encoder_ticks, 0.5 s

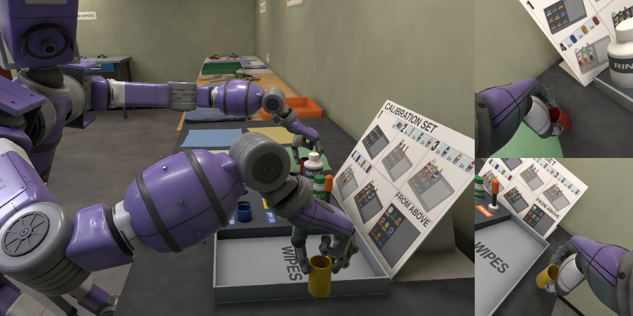R joints 87 52 -38 81 61 -74 7, 634 -346 112, 0 0 -100, 99 15 0, 29, tips 15 24 125, 24 68 125, 7 68 125, -10 43 56. L joints 109 29 -79 45 72 -51 12, 745 250 54, 0 0 -100, -100 9 0, 29, tips 15 -24 124, 24 -67 125, 6 -68 125, -10 -42 56. Torso joints 389. Base. Camera 493 -816 480, 3 93 -36, 100 -4 -3
3040,2634,1613,2968,2740,1209,2130,29,15,24,125,24,68,125,7,68,125,-10,43,56,3290,2380,1152,2555,2867,1463,2187,29,15,-24,124,24,-67,125,6,-68,125,-10,-42,56,389,0,0,2048

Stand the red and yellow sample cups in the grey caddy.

3028,2644,1605,3160,2722,1138,2269,14,16,37,121,23,62,123,6,62,122,-10,43,56,3288,2379,1152,2554,2867,1464,2186,14,16,-37,121,23,-60,124,6,-63,123,-10,-42,56,389,0,0,2048
